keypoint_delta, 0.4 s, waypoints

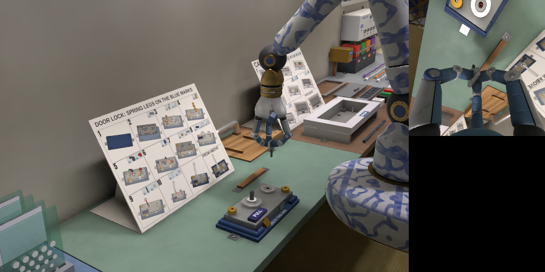R 176 484 1168, 0 100 1, -83 -1 56, 5, tips 0 -16 133, 7 4 133, -7 4 133. Base. Camera 1426, -1 36 93, 100 2 0

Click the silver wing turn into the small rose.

R480520406496500501504500495t500504498i494496496m505497496 B500500500
